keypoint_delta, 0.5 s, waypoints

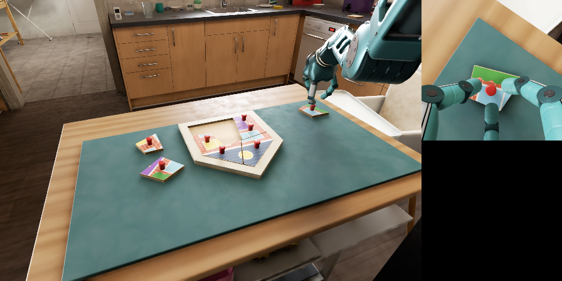R 359 362 775, 20 94 28, 42 17 -89, 30, tips 0 -23 152, 20 12 152, -20 12 153. Base. Camera 436, -1 58 82, 100 1 0

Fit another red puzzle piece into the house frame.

R497511499499498505503500497t500501500i500500500m499500500 B500500500
